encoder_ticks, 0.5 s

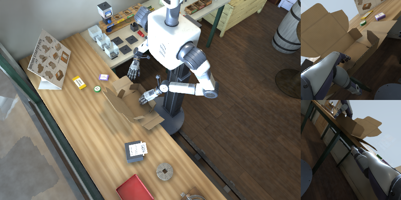R joints -39 7 27 65 112 -68 -138, 116 -301 717, 34 28 -90, 71 55 44, 29, tips 55 104 74, 26 143 97, 4 153 102, -18 145 97, -39 122 87. L joints -26 21 -49 112 -31 -41 47, 226 3 829, 5 -15 -99, -92 37 -10, 96, tips 15 12 123, 21 -105 124, 4 -106 125, -13 -107 122, -27 -101 104. Torso joints 882. Base. Camera 759 661 2244, -33 -39 -86, -77 63 2
1606,2133,2354,2788,3326,1280,474,29,55,104,74,26,143,97,4,153,102,-18,145,97,-39,122,87,1753,2291,1493,3322,1694,1581,2577,96,15,12,123,21,-105,124,4,-106,125,-13,-107,122,-27,-101,104,882,0,0,2048

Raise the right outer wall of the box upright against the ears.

1604,2133,2353,2793,3324,1284,477,30,55,104,74,26,143,97,4,153,102,-17,145,97,-40,123,84,1772,2300,1483,3312,1723,1579,2562,96,15,12,123,21,-106,124,4,-106,125,-13,-107,122,-28,-104,102,882,0,0,2048
